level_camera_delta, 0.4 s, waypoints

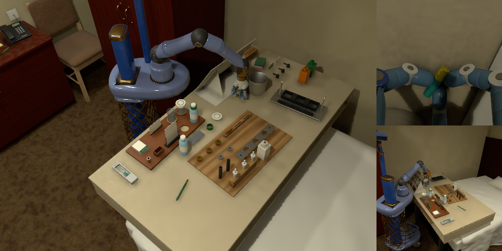R 258 1465 1555, 0 100 0, -45 0 89, 14, tips 0 -16 132, 12 7 132, -12 8 132. Base. Camera 2332, -4 74 67, 100 5 0

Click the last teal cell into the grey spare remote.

R500501500500500500497t500502499i497498499m502498499
